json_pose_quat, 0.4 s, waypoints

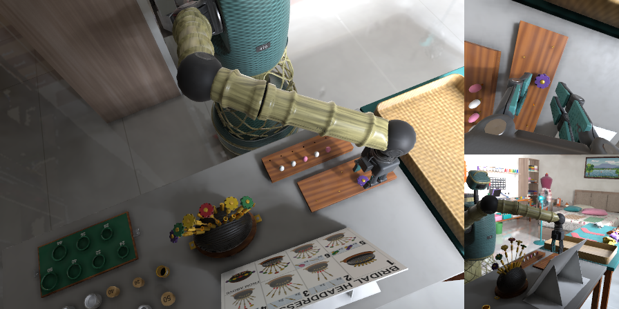R 823 76 90, 0 -2 -100, 100 0 0, 48. Base. Camera 1040 -317 1001, -44 4 -90, 35 93 -13
{"arm": {"position": [0.823, 0.076, 0.090], "rotation": [0.005, 0.707, 0.707, -0.007], "gripper": 0.048}, "base": [0.000, 0.000, 0.000]}

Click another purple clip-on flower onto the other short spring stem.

{"arm": {"position": [0.825, 0.080, 0.040], "rotation": [0.002, 0.704, 0.710, 0.002]}}
